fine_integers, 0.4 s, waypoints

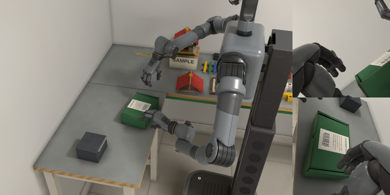R 481 -149 152, -5 -17 -98, 54 83 -17, 50, tips 16 13 124, 27 80 124, 6 80 125, -16 81 121. L 423 123 95, 74 -21 -64, -61 17 -77, 50, tips 17 -14 124, 27 -80 125, 6 -80 125, -16 -80 121. Base. Camera 81 1265 1152, 24 -76 -61, -96 -30 -1
48072,-14853,15211,-8817,-29990,2855,5015,1649,1349,12371,2660,8028,12447,560,7999,12501,-1560,8055,12083,42346,12326,9487,-14850,19541,-9174,5012,1699,-1353,12363,2655,-7988,12468,560,-8042,12488,-1553,-7977,12076,0,0,0

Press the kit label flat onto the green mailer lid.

48800,-19234,15811,-8815,-30011,2822,5046,1657,1344,12368,2643,8040,12491,560,8008,12496,-1551,8002,12083,43942,15961,10887,-15044,19816,-8805,5105,1706,-1292,12362,2680,-8013,12467,560,-8028,12482,-1560,-8054,12076,2,0,4
